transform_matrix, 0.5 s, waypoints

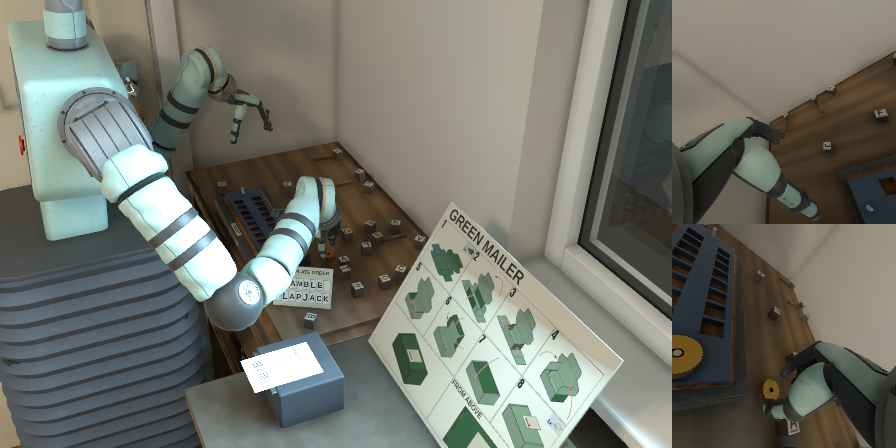R 442 -135 43, 0 1 -100, 69 72 0, 22, tips 13 15 104, 12 64 105, 5 36 62. L 386 176 172, 2 -8 -100, -93 -38 2, 81, tips 12 10 103, 20 -89 104, 5 -89 105. Base. Camera -42 -1314 933, 33 77 -55, 92 -39 0
right matrix: -0.719 0.695 0.000 0.442 0.695 0.719 0.006 -0.135 0.004 0.005 -1.000 0.043; gripper: 0.022; thumb: 0.013 0.015 0.104; index: 0.012 0.064 0.105; middle: 0.005 0.036 0.062
left matrix: 0.377 -0.926 0.016 0.386 -0.922 -0.377 -0.082 0.176 0.082 0.016 -0.996 0.172; gripper: 0.081; thumb: 0.012 0.010 0.103; index: 0.020 -0.089 0.104; middle: 0.005 -0.089 0.105
base: 0.000 0.000 0.000

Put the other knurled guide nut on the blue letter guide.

right matrix: -0.719 0.695 0.000 0.442 0.695 0.719 0.006 -0.135 0.004 0.005 -1.000 0.024; gripper: 0.012; thumb: 0.013 0.022 0.104; index: 0.012 0.057 0.105; middle: 0.005 0.037 0.062
left matrix: 0.377 -0.926 0.016 0.386 -0.922 -0.377 -0.082 0.175 0.082 0.017 -0.996 0.172; thumb: 0.012 0.010 0.104; middle: 0.005 -0.090 0.105
base: 0.000 0.001 0.001
